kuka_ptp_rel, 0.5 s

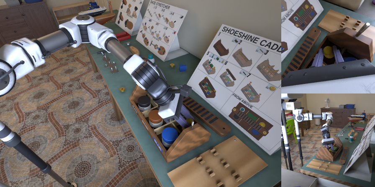R joints -26 91 101 118 124 50 -48, 675 -348 72, 34 -54 -77, -84 -54 0, 32. Torso joints 592. Base. Camera 369 -539 514, 41 63 -66, 79 -61 -9

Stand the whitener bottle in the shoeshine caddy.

PTP_REL {A1 -0.35, A2 1.28, A3 -1.42, A4 0.57, A5 -2.02, A6 0.58, A7 0.48}
GRIP(40.2)
